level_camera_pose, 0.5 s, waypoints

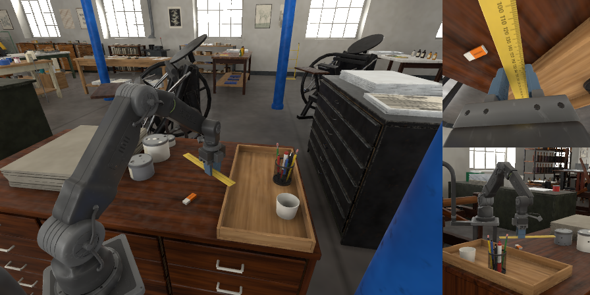R -35 488 739, 0 100 0, 74 0 67, 33. Camera 1415, 0 46 89, 100 0 0
R491622435500600500574500567033

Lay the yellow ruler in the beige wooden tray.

R511622423501600500599499513000
